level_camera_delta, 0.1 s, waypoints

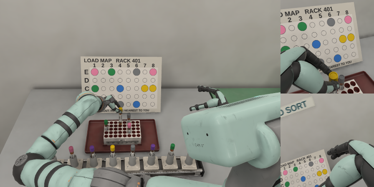R 211 491 604, -82 37 44, 41 -16 90, 81, tips 13 -10 103, 18 89 104, 3 90 105. L -59 702 768, 64 76 9, 15 0 -99, 5, tips 13 -25 105, 13 -49 106, 6 -36 54. Camera 883, 3 62 78, 100 -5 0

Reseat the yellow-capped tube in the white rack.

R500500501500500500500 L512465501500500498495t501491497i501509497m500500499
